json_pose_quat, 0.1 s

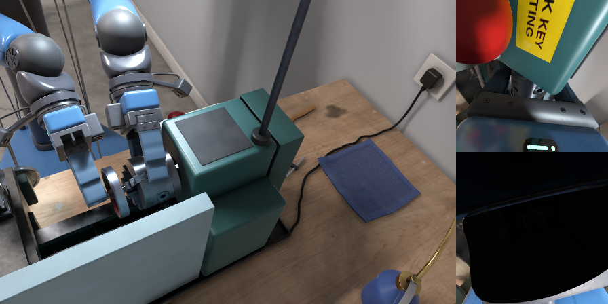R 745 -9 199, 90 4 -44, 44 0 90, 22. L 744 77 199, 82 -14 -56, 57 0 82, 81. Camera 1053 -46 682, -48 41 -78, 50 85 14
{"right": {"position": [0.745, -0.009, 0.199], "rotation": [0.362, 0.595, 0.606, 0.384], "gripper": 0.022}, "left": {"position": [0.744, 0.077, 0.199], "rotation": [0.373, 0.647, 0.601, 0.283], "gripper": 0.081}}

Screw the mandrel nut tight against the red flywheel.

{"right": {"position": [0.744, -0.009, 0.198], "rotation": [0.421, 0.559, 0.566, 0.436]}, "left": {"gripper": 0.072}}
